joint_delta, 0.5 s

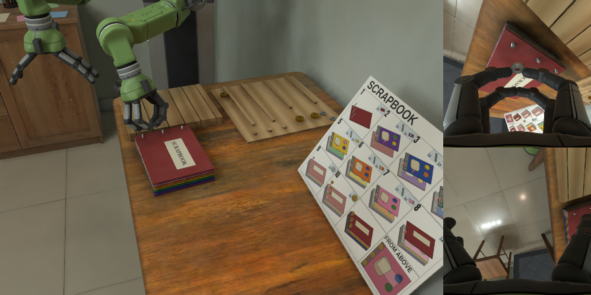R joints 6 -1 73 37 52 -138 -48, 549 -250 197, 0 0 -100, -7 100 0, 126, tips 18 -100 127, 18 103 129, -18 101 129, -18 -103 128. L joints -30 23 36 30 12 -107 31, 592 7 88, 20 32 -93, -83 56 1, 14, tips 18 15 131, 18 -15 131, -18 -6 130, -18 6 130. Torso joints 741. Base. Camera 1448 226 654, -81 -3 -59, -4 100 0

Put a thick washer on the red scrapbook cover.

R501501500499501500500500t500499499i500500500m500501500r500500500 L500530449484471562474486t500494496i500509496m500507496r500493496 B500500500
